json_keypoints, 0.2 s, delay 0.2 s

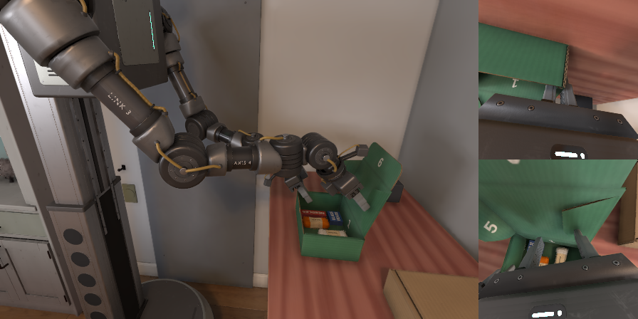R 713 -64 149, 64 21 -74, 31 -95 0, 60. L 621 99 50, 59 -5 -80, 7 100 0, 9. Base. Camera 441 -683 513, -8 92 -38, 100 8 0
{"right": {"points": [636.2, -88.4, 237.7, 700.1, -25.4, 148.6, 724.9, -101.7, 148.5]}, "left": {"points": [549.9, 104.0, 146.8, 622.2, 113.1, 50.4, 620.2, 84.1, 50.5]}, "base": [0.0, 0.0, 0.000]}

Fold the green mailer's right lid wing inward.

{"right": {"points": [574.8, -69.9, 241.8, 639.1, -9.0, 151.4, 665.1, -84.9, 154.4]}, "left": {"points": [548.9, 105.1, 146.3, 621.7, 111.5, 50.3, 619.4, 85.5, 50.3]}}
